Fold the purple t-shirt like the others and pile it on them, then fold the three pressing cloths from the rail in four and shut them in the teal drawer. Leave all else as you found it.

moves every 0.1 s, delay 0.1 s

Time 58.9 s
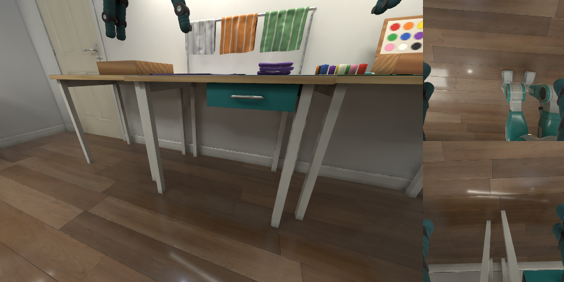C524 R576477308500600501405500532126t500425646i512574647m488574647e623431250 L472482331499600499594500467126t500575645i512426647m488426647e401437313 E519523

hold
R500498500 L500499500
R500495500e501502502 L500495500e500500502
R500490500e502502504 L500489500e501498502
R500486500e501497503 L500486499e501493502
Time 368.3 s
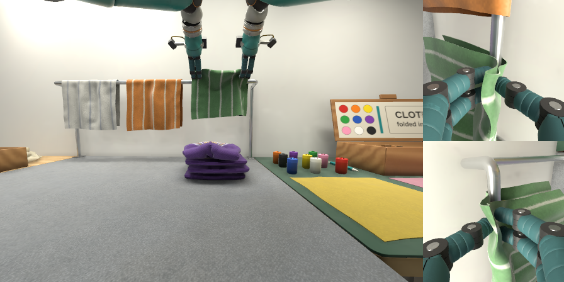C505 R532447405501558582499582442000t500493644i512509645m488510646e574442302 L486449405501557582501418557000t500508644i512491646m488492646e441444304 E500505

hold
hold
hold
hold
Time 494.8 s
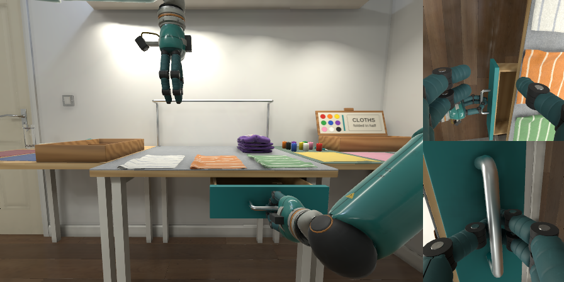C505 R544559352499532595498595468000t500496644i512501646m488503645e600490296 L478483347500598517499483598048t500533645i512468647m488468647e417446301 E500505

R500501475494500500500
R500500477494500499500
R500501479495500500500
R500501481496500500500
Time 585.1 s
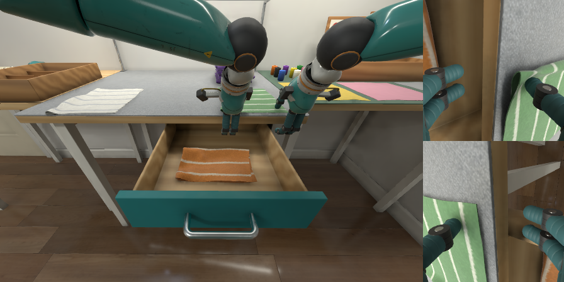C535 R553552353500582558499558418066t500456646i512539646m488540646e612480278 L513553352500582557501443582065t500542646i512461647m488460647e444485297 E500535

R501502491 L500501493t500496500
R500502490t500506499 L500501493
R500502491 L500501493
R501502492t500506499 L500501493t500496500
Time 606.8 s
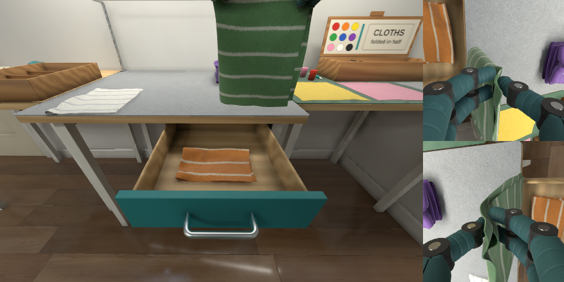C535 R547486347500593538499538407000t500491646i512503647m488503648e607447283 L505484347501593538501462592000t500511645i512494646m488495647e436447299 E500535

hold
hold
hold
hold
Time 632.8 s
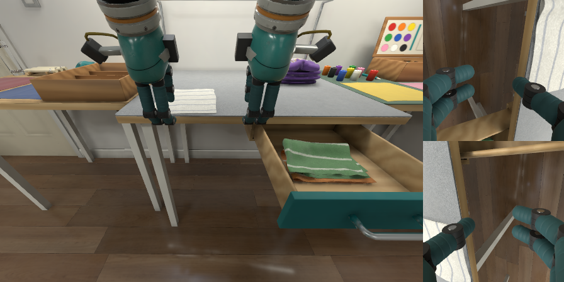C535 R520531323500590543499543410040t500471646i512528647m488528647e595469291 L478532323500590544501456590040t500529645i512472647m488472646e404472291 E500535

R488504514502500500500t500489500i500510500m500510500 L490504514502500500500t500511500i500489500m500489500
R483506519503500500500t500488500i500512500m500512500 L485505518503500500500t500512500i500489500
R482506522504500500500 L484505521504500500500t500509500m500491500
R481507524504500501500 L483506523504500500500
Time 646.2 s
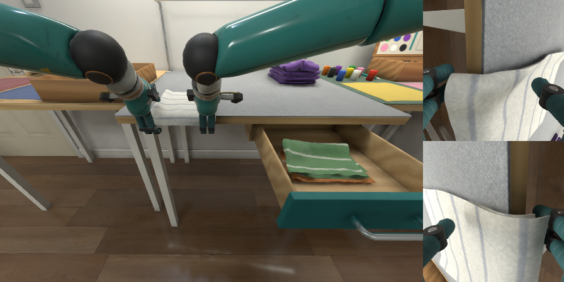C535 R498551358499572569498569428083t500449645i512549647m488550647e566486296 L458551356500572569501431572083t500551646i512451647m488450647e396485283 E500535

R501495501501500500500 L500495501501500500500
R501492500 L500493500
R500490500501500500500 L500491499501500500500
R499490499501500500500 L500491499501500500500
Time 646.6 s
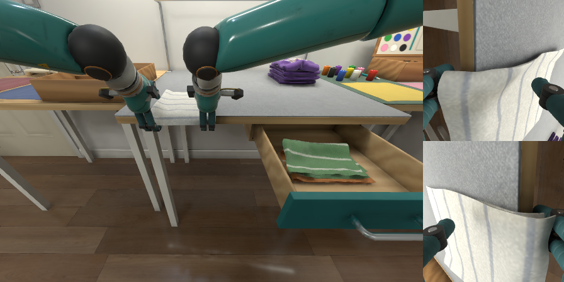C535 R498548359499571570498570429084t500449645i512550647m488551647e567485296 L458548356500571570501430571083t500551646i512451647m488450647e395484283 E500535

R499490498502500500500 L500491498501500500500
R500490497 L500492497e498493501
R501493496m500498500 L500493497501500500500
R501494496 L500493497
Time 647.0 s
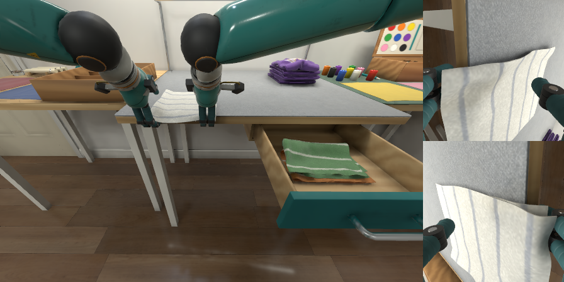C535 R498544357499570571498571430084t500449645i512550647m488550647e568483297 L458545355500570571501429570083t500551646i512451647m488450647e394481283 E500535

R500493497501500500500 L500493497
R500493498 L500493498501500500500
R500494499 L500494500
R500493500 L499495501
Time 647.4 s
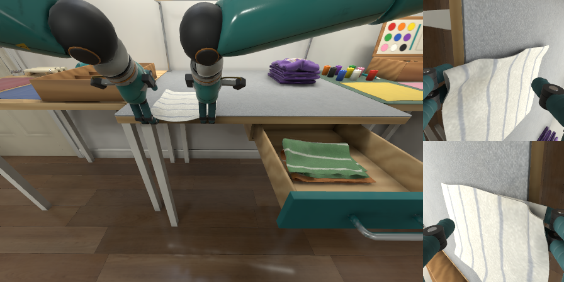C535 R498541357499569572498572431084t500449645i512550647m488550647e569481297 L458542354500569572501428569083t500551646i512451647m488450647e393480282 E500535

R499494500 L500495501
R500495501 L500496501
R500497502 L500497502
R500497503 L500497503
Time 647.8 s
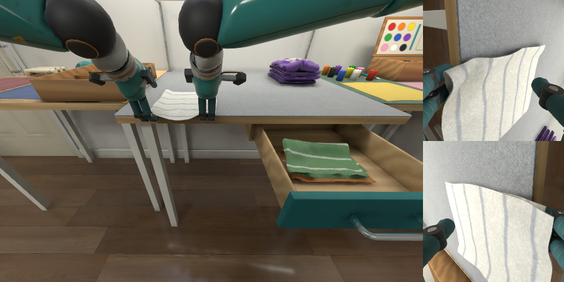C535 R498539357499569572498572431084t500449645i512550647m488550647e569480297 L458540355500569572501428569083t500551646i512451647m488450647e393479282 E500535

R500498505 L500498504
R500499506 L500498504
hold
L500500501
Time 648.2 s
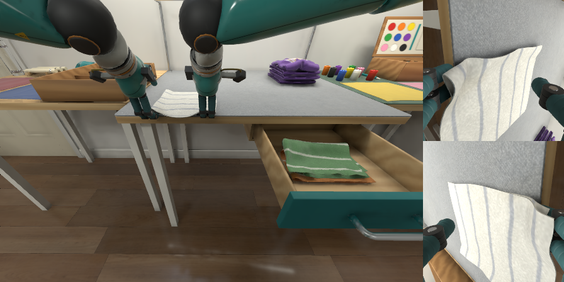C535 R498538359499570572498572430084t500449645i512551647m488550647e569480297 L458539356500569572501428569083t500551646i512451647m488450647e393479283 E500535

Ri500499500
hold
Rt500503500i500496500m500496500 Lt500496500i500504500m500504500
Rt500505500i500495500m500495500 L500501499t500495500i500505500m500505500
R500502500m500499500 L500502499m500505500
R500503499i500499500 L500502499i500505500m500505500
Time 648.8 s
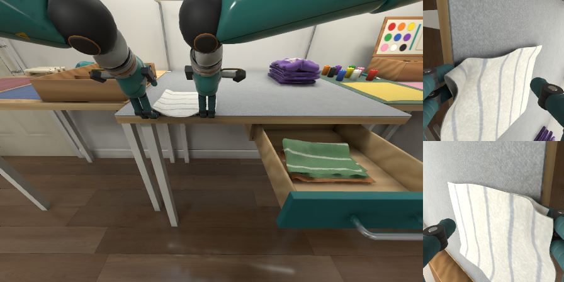C535 R498539358499570572498572430080t500452645i512549646m488549646e569480297 L458540356500569572501428569076t500547646i512454647m488454647e393479283 E500535

R500503499m500501500 L500502499i500505500m500505500
R500503499t500501500i500501500m500501500 L500502498t500499500i500505500m500505500
R500503499501500500500t500499500i500498500m500498500 L500502498t500498500i500505500m500505500
R499504498t500504500i500494500m500493500 L500502499t500497500i500505500m500505500
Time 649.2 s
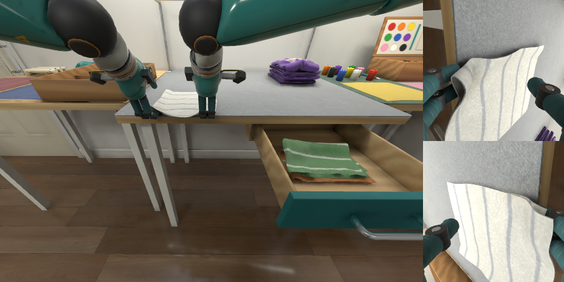C535 R498539358499569572498572431077t500454645i512547646m488549646e569480297 L458540355500569572501428569069t500546646i512459647m488459647e393480282 E500535

R499504498t500505500i500493500m500492500 L500502499t500496500i500505500m500505500
R500504498t500507500i500493500m500492500 L500502498501500500500t500495500i500505500m500505500
R500503498501500500500t500505500m500494500 L500502498t500495500i500505500m500505500
R500503499t500505500i500494501m500494500 L500503498t500495500i500505500m500505500
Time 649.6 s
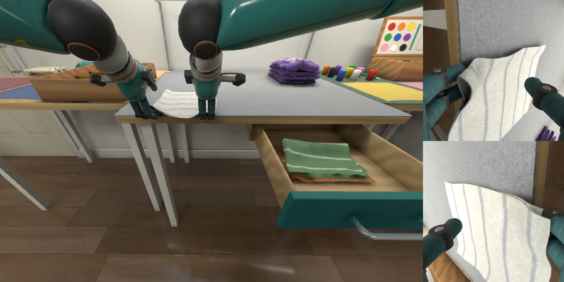C535 R498540357499569572498572431065t500459645i512541646m488542646e569481297 L458541354500569573501427569059t500541646i512464647m488464647e393480282 E500535

R500503499t500505500i500494501m500494500 L500503498t500495500i500505500m500505500
R500504498501500500500t500505499i500494500m500494500 L500503497t500495500i500505500m500505500
R499504498t500505500i500494500m500494500 L500503497t500495500i500505500m500505500
R499504499t500505500i500494500m500494500 L500503498t500495500i500505500m500505500
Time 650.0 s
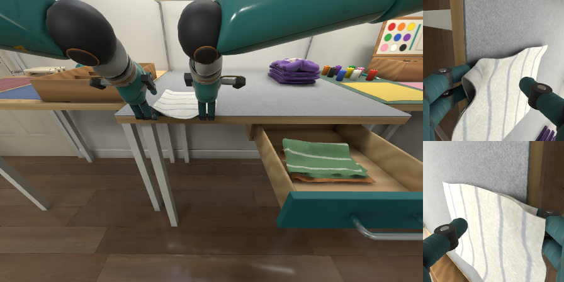C535 R498541356500569573499573431054t500465645i512535646m488536646e568482297 L458542353500569573501427569048t500535646i512470647m488469647e393481282 E500535

R500504499t500504500i500495500m500495500 L500503498501500500500t500495500i500505500m500505500
R500504498501500500500t500504500i500494500m500495500 L500503497t500494500i500505500m500505500
R500504498t500504499i500494499m500495499 L500504497t500494500i500505500m500505500
R500504498t500504500i500495500m500495500 L500504498t500494500i500505500m500505500
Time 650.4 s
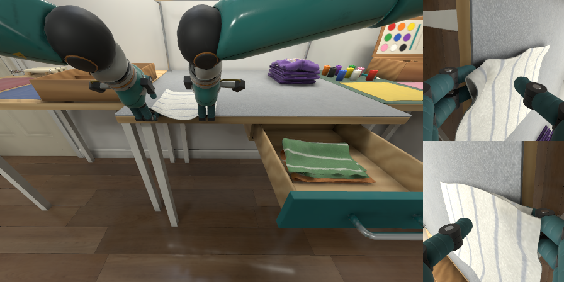C535 R497543354500568573499573432044t500469645i512530646m488530646e568483297 L458544352500568573501427568037t500529646i512475647m488475647e392482281 E500535

R500504498t500504500i500495500m500496500 L500503498t500494500i500505500m500505500
R500503498501500500500t500504500m500497500 L500502498t500494500i500505500m500505500
R499503498t500504499i500496500m500496500 L500503498501500500500t500494500i500505500m500505500
R499503499t500504499i500496500m500496500 L500503498t500494500i500506500m500505500
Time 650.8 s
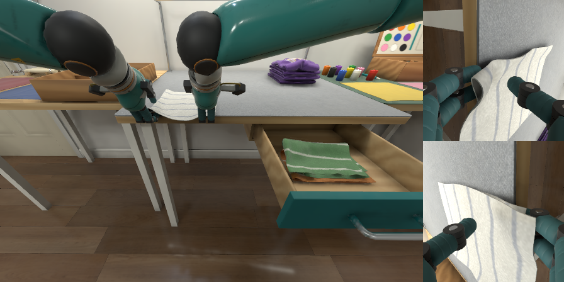C535 R497544353500568574499574432034t500474645i512525646m488526646e568484296 L458545351500568573501427568024t500522646i512481647m488481647e392483281 E500535

R500502499t500504499i500496499m500496499 L500502498t500494500i500506500m500505500
R500502498i500497500m500497500 L500502498t500494500i500506500m500505500
R500502498t500502500i500497500m500497500 L500502498t500494500i500506500m500505500
R500502498t500503500i500497500m500497500 L501502498t500494500i500506500m500505500e501499501
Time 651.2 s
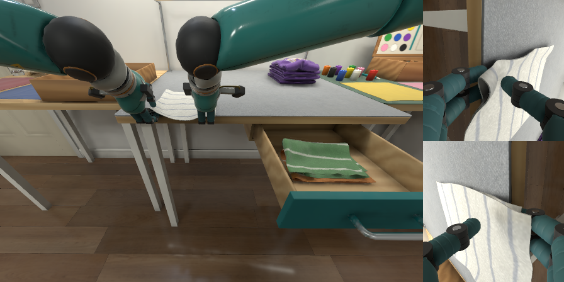C535 R497545353500567574499574433026t500478644i512521645m488522646e568485296 L458546350500567574501426567011t500515646i512487647m488486647e392484280 E500535

R500502499501500500500t500504500i500496500m500496500 L500502499t500494500i500506500m500505500e501498501
R500502499t500501502i500497501m500497501 L500502499t500494500i500506500m500505500
R500502498t500502502m500497501 L500502499t500494500i500506500m500505500
Rt500502501i500503501m500497501 Lt500494500i500506500m500506500
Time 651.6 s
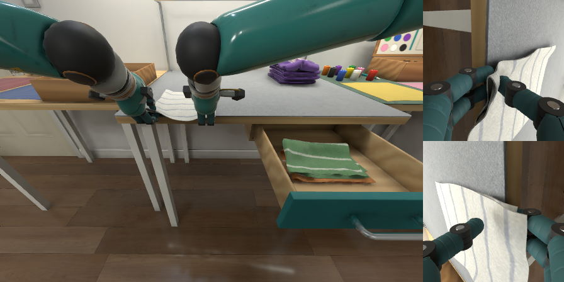C535 R497546352500567574499574433020t500481645i512518646m488518646e568485296 L458547349500567574501426567000t500509646i512493648m488491647e392484280 E500535

Rt500505500m500495500 L500500499t500493499i500507499m500506500
Rt500505500m500495500 Lt500497498m500507499
Rt500505500m500499500 L500500500t500492496i500508496m500506497
Rt500505500 Lt500485493i500513494m500511495
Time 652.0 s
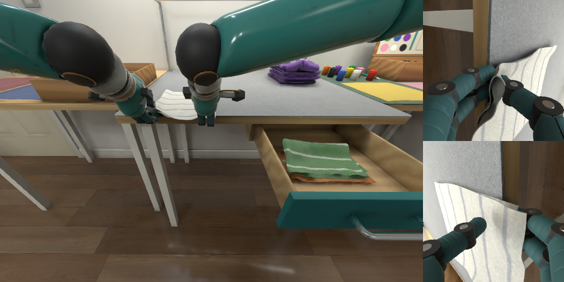C535 R497546352500567574499574433016t500485645i512521647m488516647e568485296 L458547349500567574501426567000t500509648i512494649m488494648e392484280 E500535

Rt500505500m500500499 Lt500478490i500517492m500514493
Rt500505500 Lt500477489i500518491m500515493
Rt500505500
Rt500505500
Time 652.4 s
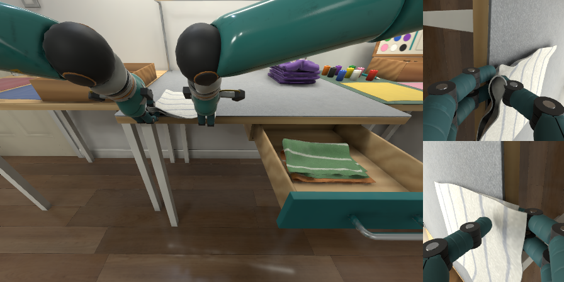C535 R497546352500567574499574433011t500491646i512521647m488517647e568485296 L458547349500567574501426567000t500508647i512494649m488494648e392484280 E500535

Rt500505500
Rt500505500
Rt500503498i500496499m500496499
Rt500504497i500494498m500494498
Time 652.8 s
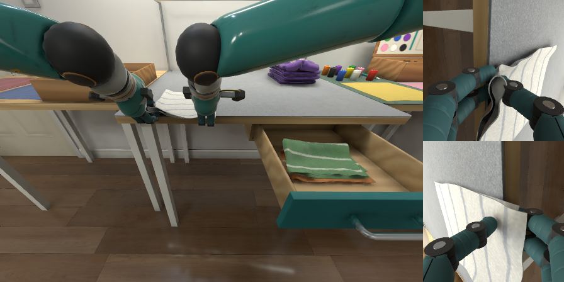C535 R497546352500567574499574433005t500497646i512521647m488517647e568485296 L458547349500567574501426567000t500508647i512494649m488494648e392484280 E500535

Rt500504498i500494499
hold
Rm500495499
Rt500502499
hold
L500499500
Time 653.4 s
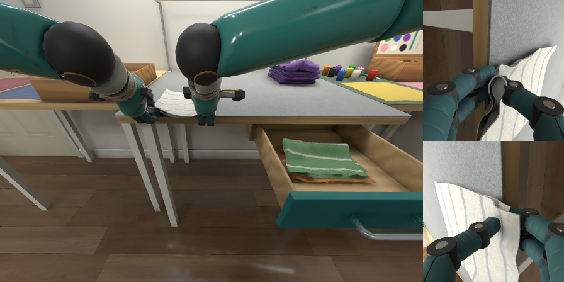C535 R497546352500567574499574433000t500499644i512517646m488516647e568485296 L458547349500567574501426567000t500508647i512494649m488494648e392484280 E500535

R500499501t500503499
R500497500 L500498500
R500496500 L500497499
R500497500m500494498 L500497499
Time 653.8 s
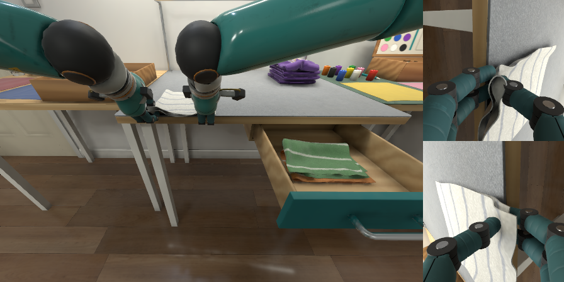C535 R497545352500567574499574433000t500499644i512516646m488516647e568485296 L458546349500567574501426567000t500508647i512494649m488494648e392484280 E500535

R500497500 L500497500
R500497500i500497499 L500497500
R500498499t500504498
Ri500496498m500494498
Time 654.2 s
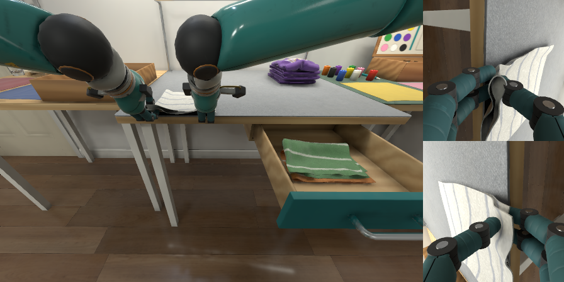C535 R497544352500567574499574433000t500499644i512516646m488514646e569484296 L458545349500567574501426567000t500508647i512494649m488494648e392483280 E500535

Rt500505497i500495498m500493498
Rt500506497
Rt500507496i500494498m500492497
Rt500508496m500492497
Rt500509496i500493498m500491497
Rt500509495i500492498
Rt500510494m500490496
Rt500511494i500491497m500489496
Rm500488496
Rt500512493i500490496m500488495
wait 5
R501490501497500499500 L500490502498500500500
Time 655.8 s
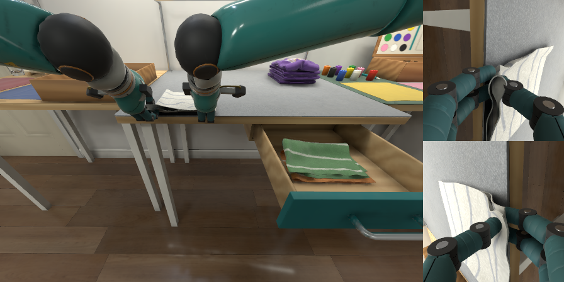C535 R497544351500567574499574433000t500500644i512515645m488513646e569484296 L458545349500567574501426567000t500508647i512494649m488494648e392483280 E500535

R501481502495501499500 L500481504496500499500
R502475504494501499500 L500476505494500499500
R503477503493500500500 L500477504493500499500
R503474504494500500500 L500475505494500500500e501478505
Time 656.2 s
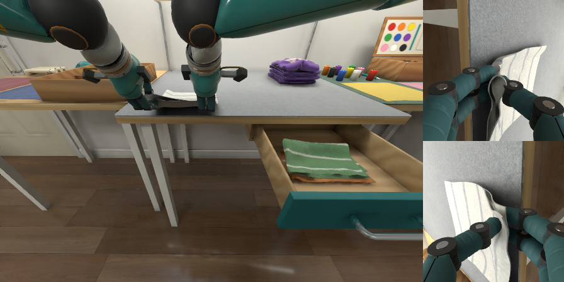C535 R498535352501573568499568427000t500500644i512515645m488513646e570477298 L459536350501573568501432573000t500508647i512494649m488494648e391476282 E500535

R502474503494500500500 L501475504494500500500e502478505
R502472503494500500500 L501473504494500500500e502479505
R503470504494500500500e502477503 L501472504493500500500
R504468504493500500500 L501470505493500500500
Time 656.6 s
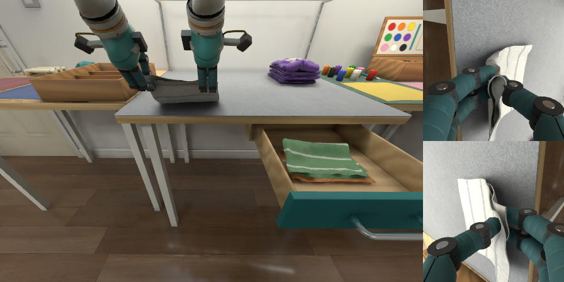C535 R499522354500579562499562421000t500500644i512514645m488513646e571469299 L459524352501579561501439579000t500508647i512494649m488494648e392467284 E500535

R503464504492500500500 L501466505493500500500
R504465502492500500500 L502466503492500501500
R505464500492500500500 L503465501492500501500
R507463496492501500500 L505464497492500500500
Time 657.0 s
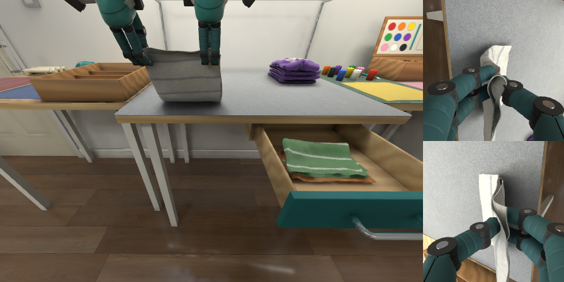C535 R500507354500585552499552415000t500500644i512514645m488513646e571459299 L460509353501585552501448585000t500508647i512494649m488494648e395458286 E500535

R509462492492501499500 L507464493492499500500
R509460491492500499500 L507461492492499500500
R509460491492500500500 L507461492492500501500
R511468487492500500500 L509470488492500501500
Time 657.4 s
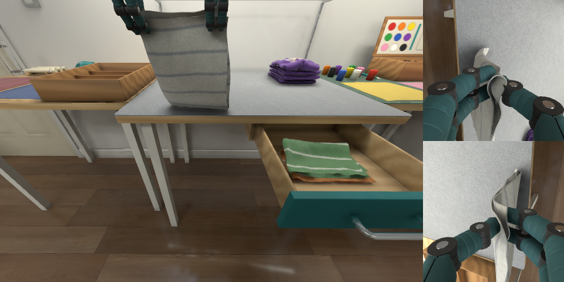C535 R503490350500591542499542409000t500500643i512514645m488513646e572450298 L464493350501591542501458591000t500508647i512494649m488494648e400450288 E500535

R513479482493500500500 L511480482493500500500e510485503
R515490474494500500500 L513490474493499500500
R518495468494501499500 L515496468494499501500
R518499467494501499500 L516500467494500501500
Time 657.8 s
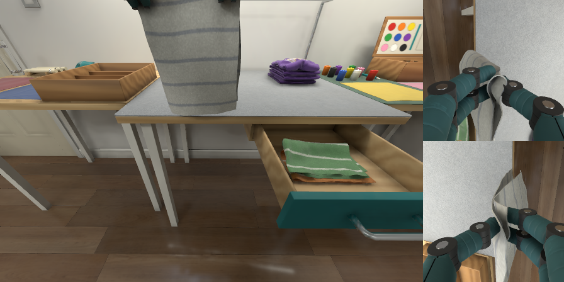C535 R509484339500594533499533406000t500500643i512514645m488513646e578447296 L470487339501595532501468595000t500507647i512494649m488494648e403446289 E500535

R517499469494500500500 L515500469494500501500
R516501470495500500500 L513501471495500500500
R514504473496501499500e517498494 L512503473496499500500
R513507475496501499500e516494493 L511507475497499501500
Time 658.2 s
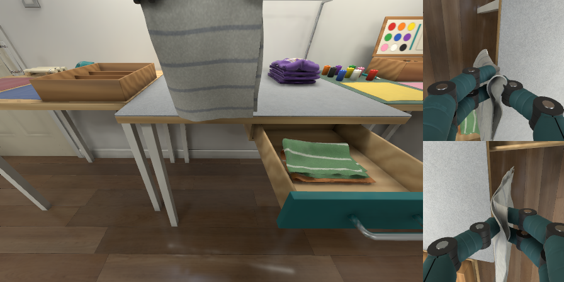C535 R516484326500596526499526404000t500500643i512514645m488513646e586447294 L476487326501597526501474597000t500507647i512494649m488494648e405445290 E500535

R512510477e516492492 L510510477497500501500
R512510478497500500500e517496492 L510511478497500500500
R511509479 L509511479
R511509480498500500500 L509510480498500500500
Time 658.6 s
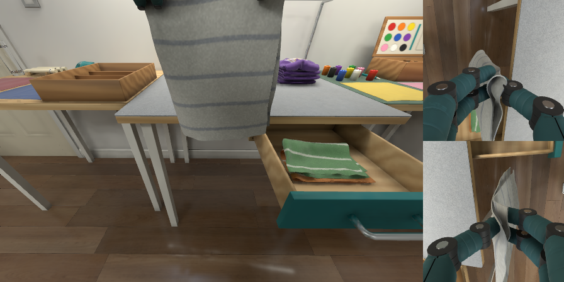C535 R520488317500597523499523403000t500500643i512514645m488513646e593445290 L480491316501597523501477597000t500507647i512494649m488494648e407445291 E500535

R510509482498500500500 L508509482
R506506490 L504506490
L501503497499499501500
R501501500
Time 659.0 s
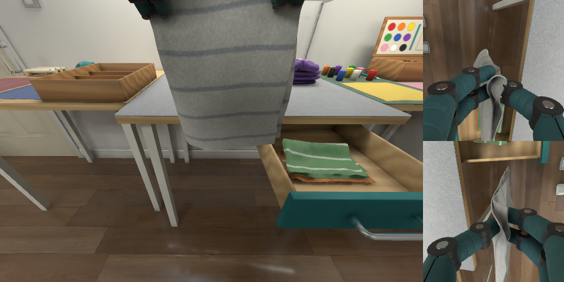C535 R522490312500598521499521402000t500500643i512514645m488513646e596446289 L483493311500598521501479598000t500507647i512494649m488494648e409446292 E500535

hold
L499502500500500500500
hold
R501501500
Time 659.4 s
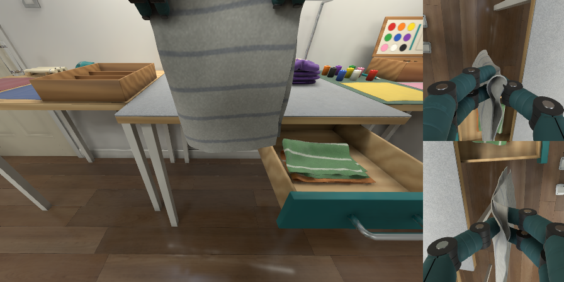C535 R523490312500598521499521402000t500500643i512514645m488513646e596446289 L483493311500598521502479598000t500507647i512494649m488494648e409446292 E500535

hold
hold
L499501500
hold
